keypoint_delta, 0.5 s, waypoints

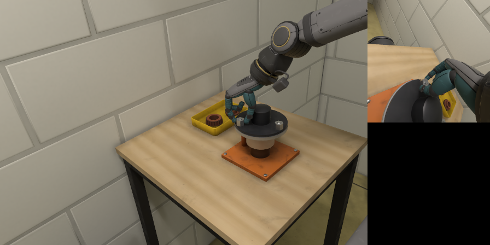R 93 378 621, 0 100 0, -93 0 37, 8, tips 13 24 104, 13 53 106, 5 36 62. Base. Camera 504, -6 51 86, 99 12 0

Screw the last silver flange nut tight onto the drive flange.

R501501500489500496510500502t502516495i503483494m500500497 B500500500
